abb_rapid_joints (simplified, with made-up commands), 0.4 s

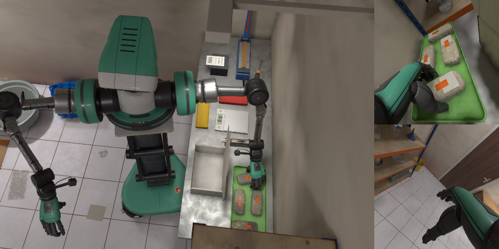R joints -14 107 12 120 79 -50 43, 453 -334 366, 0 0 -100, 100 0 0, 96, tips 15 -12 123, 21 106 124, 4 106 125, -13 107 122, -28 104 102. L joints -27 95 -43 93 89 19 11, 251 528 25, 2 -8 -100, -100 -8 -1, 74, tips 15 -2 125, 21 -91 126, 4 -91 125, -12 -92 122, -28 -93 108. Torso joints 455. Base. Camera 805 138 1687, -48 5 -87, 10 99 0
T_ROB_R: MoveAbsJ [-13.6,107.2,11.6,119.7,78.6,-49.8,43.4], v10, fine, tool0;
T_ROB_R: g_MoveTo 96.0;
T_ROB_R: Set_thumb [14.9,-12.0,123.1];
T_ROB_R: Set_index [21.1,105.6,124.2];
T_ROB_R: Set_middle [3.9,106.3,125.3];
T_ROB_R: Set_ring [-12.6,106.7,121.6];
T_ROB_R: Set_little [-28.2,104.4,102.2];
T_ROB_L: MoveAbsJ [-27.5,95.2,-43.1,92.7,88.7,18.7,11.3], v10, fine, tool0;
T_ROB_L: g_MoveTo 74.1;
T_ROB_L: Set_thumb [15.2,-2.0,124.8];
T_ROB_L: Set_index [21.0,-91.1,125.6];
T_ROB_L: Set_middle [4.1,-91.1,125.3];
T_ROB_L: Set_ring [-12.4,-92.2,121.6];
T_ROB_L: Set_little [-27.9,-93.1,107.8];
Set_torso [455.1];
Set_base [0.0,0.0,0.0];

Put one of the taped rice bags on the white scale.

T_ROB_R: MoveAbsJ [-13.6,107.2,11.6,119.8,78.5,-49.9,43.5], v10, fine, tool0;
T_ROB_L: MoveAbsJ [-27.4,94.6,-43.1,92.2,88.6,18.7,10.9], v10, fine, tool0;
T_ROB_L: g_MoveTo 69.9;
T_ROB_L: Set_thumb [15.2,-4.0,124.8];
T_ROB_L: Set_index [21.0,-88.1,125.6];
T_ROB_L: Set_middle [4.1,-87.1,125.3];
T_ROB_L: Set_ring [-12.4,-88.2,121.6];
T_ROB_L: Set_little [-27.9,-86.1,108.8];
Set_base [0.0,-0.1,0.0];
